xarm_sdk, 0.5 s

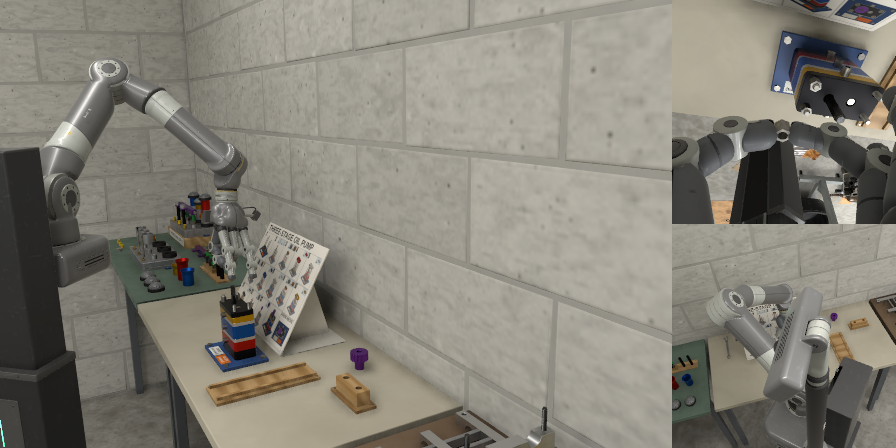R 295 -333 215, -15 2 -99, -61 -79 7, 8, tips 0 -18 157, 30 95 176, 0 13 160, -30 97 176. Base. Camera -1094 -1045 645, 94 27 -21, 27 -96 -3
arm.set_servo_cartesian([294.7, -332.6, 214.9, 175.9, 7.7, -38.0])
arm.set_gripper_position(44)
arm.move_thumb(0.0, -17.8, 156.8)
arm.move_index(30.3, 95.2, 176.3)
arm.move_middle(0.0, 13.3, 159.6)
arm.move_ring(-30.3, 97.2, 175.7)
base.move(0.0, 0.0, 0.0)

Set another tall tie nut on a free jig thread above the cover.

arm.set_servo_cartesian([230.5, -405.1, 203.8, 175.9, 7.4, -57.7])
arm.set_gripper_position(0)
arm.move_thumb(0.0, -12.6, 154.7)
arm.move_index(30.3, 95.1, 176.4)
arm.move_middle(0.0, 4.3, 155.2)
arm.move_ring(-30.3, 96.8, 175.9)
base.move(0.1, 0.0, 0.0)
